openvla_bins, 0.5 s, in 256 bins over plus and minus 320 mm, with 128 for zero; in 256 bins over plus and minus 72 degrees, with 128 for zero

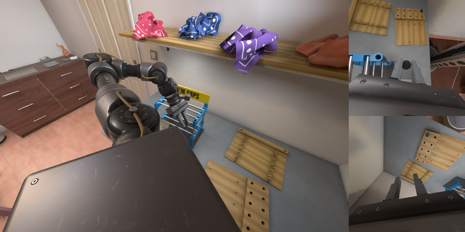R 421 223 222, 36 47 81, -93 20 30, 33. L 57 40 626, 43 86 28, -70 52 -50, 22. Base. Head 66 45. Camera 786, -1 -70 -71

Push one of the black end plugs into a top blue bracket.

128 128 128 128 128 128 77 88 95 146 128 103 103 0 128 128 128 128 128
